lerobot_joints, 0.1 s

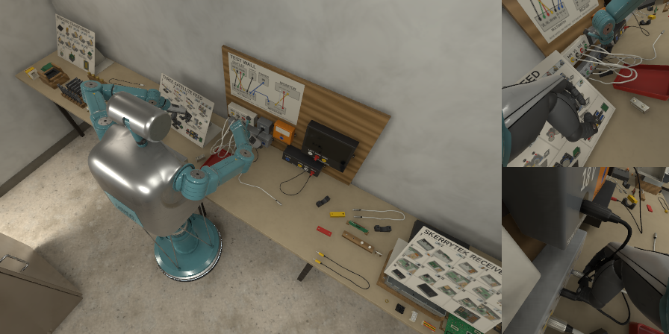R joints 66 11 -83 55 37 -82 156, 607 -159 47, 40 22 -89, -6 -96 -26, 0, tips 16 36 106, 18 55 109, 7 46 63. L joints 84 70 -98 122 74 -37 28, 413 204 183, -14 -22 -97, -85 53 0, 10, tips 17 -29 106, 17 -66 108, 7 -44 74. Torso joints 366. Base. Camera -274 -704 1418, 45 29 -84, 55 -83 1
{"right_j1.pos": 66.3, "right_j2.pos": 10.9, "right_j3.pos": -83.0, "right_j4.pos": 55.0, "right_j5.pos": 36.5, "right_j6.pos": -82.4, "right_j7.pos": 155.5, "right_grip.pos": 0, "right_thumb_x.pos": 16.1, "right_thumb_y.pos": 35.7, "right_thumb_z.pos": 106.4, "right_index_x.pos": 18.5, "right_index_y.pos": 55.4, "right_index_z.pos": 108.8, "right_middle_x.pos": 6.7, "right_middle_y.pos": 45.5, "right_middle_z.pos": 62.7, "left_j1.pos": 84.5, "left_j2.pos": 70.1, "left_j3.pos": -98.3, "left_j4.pos": 122.0, "left_j5.pos": 74.3, "left_j6.pos": -37.2, "left_j7.pos": 28.2, "left_grip.pos": 11, "left_thumb_x.pos": 17.3, "left_thumb_y.pos": -29.2, "left_thumb_z.pos": 106.2, "left_index_x.pos": 17.5, "left_index_y.pos": -65.5, "left_index_z.pos": 107.6, "left_middle_x.pos": 6.6, "left_middle_y.pos": -43.8, "left_middle_z.pos": 73.8, "t1.pos": 365.6, "forward.pos": 0.0, "left.pos": 0.0, "turn_left.pos": 0.0}

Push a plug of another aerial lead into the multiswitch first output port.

{"right_j1.pos": 66.8, "right_j2.pos": 10.8, "right_j3.pos": -82.9, "right_j4.pos": 54.1, "right_j5.pos": 36.5, "right_j6.pos": -81.3, "right_j7.pos": 153.9, "right_grip.pos": 0, "right_thumb_x.pos": 20.2, "right_thumb_y.pos": 55.4, "right_thumb_z.pos": 93.4, "right_index_x.pos": 23.5, "right_index_y.pos": 36.3, "right_index_z.pos": 94.7, "right_middle_x.pos": 6.7, "right_middle_y.pos": 45.2, "right_middle_z.pos": 62.0, "left_j1.pos": 84.4, "left_j2.pos": 70.0, "left_j3.pos": -98.4, "left_j4.pos": 121.7, "left_j5.pos": 74.5, "left_j6.pos": -37.1, "left_j7.pos": 28.0, "left_grip.pos": 11, "left_thumb_x.pos": 17.3, "left_thumb_y.pos": -29.2, "left_thumb_z.pos": 106.2, "left_index_x.pos": 17.4, "left_index_y.pos": -64.9, "left_index_z.pos": 107.7, "left_middle_x.pos": 6.6, "left_middle_y.pos": -43.8, "left_middle_z.pos": 74.0, "t1.pos": 365.7, "forward.pos": 0.0, "left.pos": 0.0, "turn_left.pos": 0.0}
